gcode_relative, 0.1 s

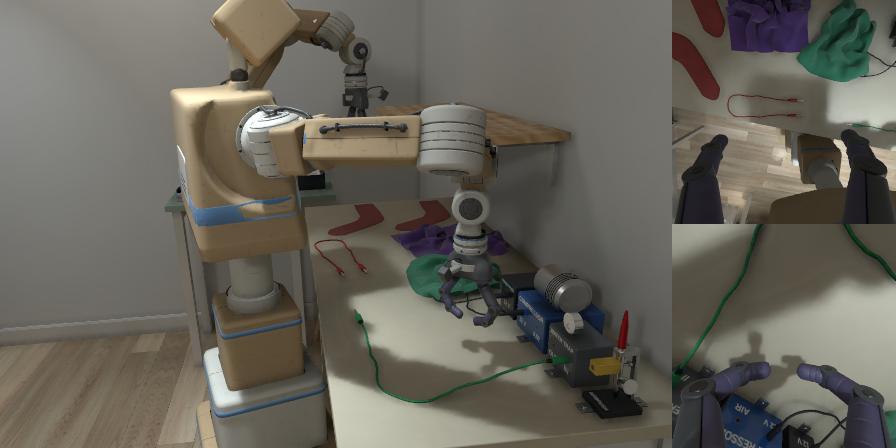R 346 -369 77, 0 0 -100, -34 94 0, 26, tips 0 -22 130, 0 21 130. L 344 159 343, 0 0 -100, 0 -100 0, 126, tips 0 75 146, 0 -74 147. Base. Camera -180 -1146 581, 31 90 -31, 94 -34 -5

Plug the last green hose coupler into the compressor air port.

T1 G91 G1 X-14.0 Y22.4 Z0.1 A0.1 B0.0 C6.2 S26.5
